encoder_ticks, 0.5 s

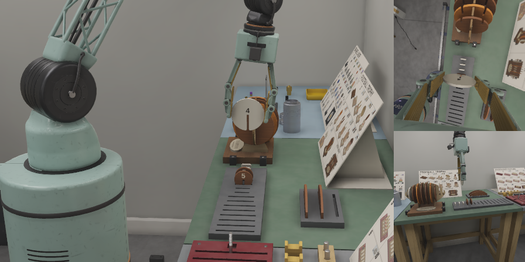R joints 47 30 120 7 37 -53, 457 -421 205, -2 13 -99, -1 -99 -13, 97. Torso joints 230. Base. Camera -1321 -517 700, 95 13 -29, 13 -99 -3
2584,2385,3413,2132,2469,1450,97,230,0,0,2048

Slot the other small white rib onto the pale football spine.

2524,2398,3273,2140,2588,1515,88,230,0,0,2048
